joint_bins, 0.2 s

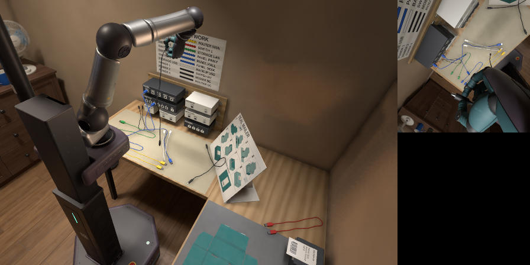R joints 79 25 68 77 12 93 78, 472 -69 605, 7 95 -32, 11 -32 -94, 0, tips 18 35 106, 19 55 108, 7 45 63, -10 43 56, -22 42 51. Torso joints 782. Base. Camera -411 -650 997, 71 29 -64, 45 -89 9

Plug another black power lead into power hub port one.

128 128 128 128 128 128 128 0 128 128 128 128 128 128 128 128 128 128 128 128 128 128 128 128 128 128 128
